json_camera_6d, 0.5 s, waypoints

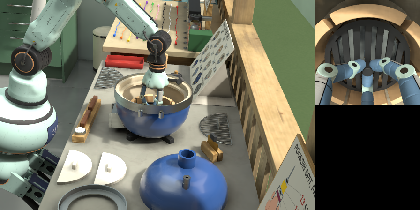R -17 6 1725, -9 89 45, -54 34 -77, 9, tips 0 -12 145, 10 7 145, -12 7 146. Base. Camera 901, 6 -89 -46
{"arm": {"position": [-0.017, 0.006, 1.725], "rotation": [0.838, 0.311, -0.448, -0.537, 0.336, -0.774], "gripper": 0.009, "thumb": [0.000, -0.012, 0.145], "index": [0.010, 0.007, 0.145], "middle": [-0.012, 0.007, 0.146]}, "base": [0.000, 0.000, 0.000]}

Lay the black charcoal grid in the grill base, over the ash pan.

{"arm": {"position": [-0.017, 0.009, 1.726], "rotation": [0.839, 0.310, -0.448, -0.537, 0.336, -0.773], "gripper": 0.015, "thumb": [0.000, -0.016, 0.145], "index": [0.013, 0.009, 0.146], "middle": [-0.015, 0.009, 0.146]}, "base": [0.000, 0.000, 0.000]}
